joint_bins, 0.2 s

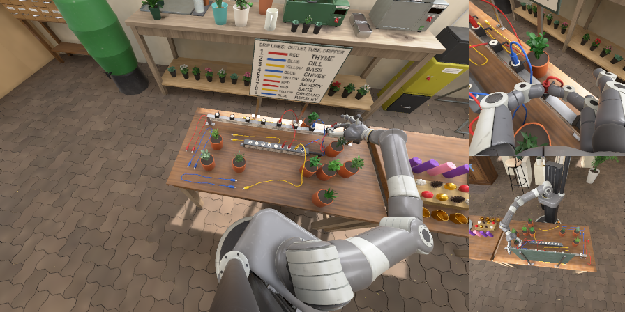R joints 48 108 100 72 129 -65 -130, 817 62 132, 36 73 -58, 91 -42 4, 6, tips 0 -17 159, 30 95 176, 0 12 162, -30 95 177. Torso joints 746. Base. Head 35 61. Camera -7 194 858, 40 28 -87, 57 -82 0

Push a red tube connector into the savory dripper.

127 129 129 125 130 126 125 0 128 128 128 128 128 128 128 128 128 128 128 128 128 128 128 128 128 128
